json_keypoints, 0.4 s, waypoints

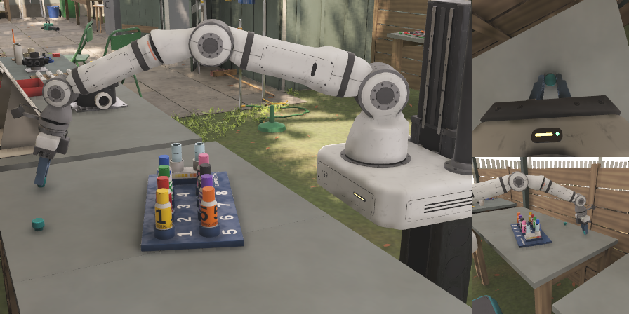R 813 -298 871, 30 -8 -95, -26 -97 0, 24. Base. Camera 857 1158 1383, -34 -89 -32, -93 36 -1
{"arm": {"points": [777.4, -288.9, 985.5, 818.7, -277.3, 871.3, 807.4, -319.3, 871.2]}, "base": [0.0, 0.0, 0.000]}

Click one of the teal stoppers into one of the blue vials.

{"arm": {"points": [652.1, -245.9, 1055.9, 692.1, -239.7, 941.8, 683.7, -271.0, 941.8]}, "base": [0.1, 0.0, 0.000]}
